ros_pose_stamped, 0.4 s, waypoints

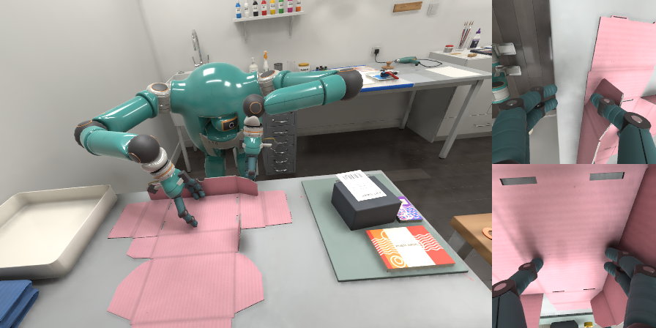R 555 -60 821, -3 34 -94, -100 0 4, 92, tips 0 -55 146, 12 54 146, -12 54 146. L 454 113 835, 25 -14 -96, 97 -1 25, 49, tips 0 33 146, 12 -33 147, -12 -32 146. Base. Camera 1044 119 1293, -83 -2 -56, 4 99 -9
right_pose: {position: {x: 0.5551, y: -0.0601, z: 0.8213}, orientation: {x: -0.693, y: 0.700, z: 0.133, w: 0.108}}
right_gripper: {position: 0.0919}
right_thumb: {thumb_x: 0.0000, thumb_y: -0.0554, thumb_z: 0.1456}
right_index: {index_x: 0.0115, index_y: 0.0537, index_z: 0.1465}
right_middle: {middle_x: -0.0115, middle_y: 0.0536, middle_z: 0.1462}
left_pose: {position: {x: 0.4541, y: 0.1128, z: 0.8346}, orientation: {x: 0.711, y: 0.689, z: 0.039, w: 0.138}}
left_gripper: {position: 0.0489}
left_thumb: {thumb_x: 0.0000, thumb_y: 0.0334, thumb_z: 0.1455}
left_index: {index_x: 0.0115, index_y: -0.0328, index_z: 0.1468}
left_middle: {middle_x: -0.0115, middle_y: -0.0324, middle_z: 0.1462}
base: {forward: 0.0000, left: 0.0000, turn_left: 0.000}

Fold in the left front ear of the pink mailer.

right_pose: {position: {x: 0.5543, y: -0.0606, z: 0.8116}, orientation: {x: -0.693, y: 0.700, z: 0.135, w: 0.104}}
right_gripper: {position: 0.0931}
right_thumb: {thumb_x: 0.0000, thumb_y: -0.0554, thumb_z: 0.1446}
right_index: {index_x: 0.0115, index_y: 0.0552, index_z: 0.1473}
right_middle: {middle_x: -0.0115, middle_y: 0.0539, middle_z: 0.1462}
left_pose: {position: {x: 0.4898, y: 0.0887, z: 0.8341}, orientation: {x: 0.710, y: 0.689, z: 0.040, w: 0.141}}
left_gripper: {position: 0.0494}
left_thumb: {thumb_x: 0.0000, thumb_y: 0.0330, thumb_z: 0.1455}
left_index: {index_x: 0.0115, index_y: -0.0314, index_z: 0.1468}
left_middle: {middle_x: -0.0115, middle_y: -0.0311, middle_z: 0.1462}
